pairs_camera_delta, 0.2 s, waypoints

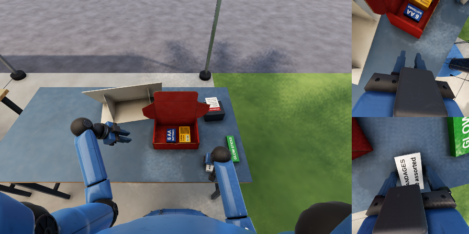R 194 247 849, 4 41 91, 99 13 -10, 80. L -241 100 785, 53 27 80, 33 80 -50, 28. Base. Head 0 54. Camera 1634, 0 -59 -81

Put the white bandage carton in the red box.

R: position x=+0 y=+0 z=+0 rotation rx=-0.2 ry=-0.1 rz=+0.0 grip=-29 | L: position x=+0 y=+0 z=+0 rotation rx=+0.1 ry=-0.1 rz=+0.4 | base forward=+0 left=+0 turn_left=+0.0 | head pan=+0.1 tilt=+0.0
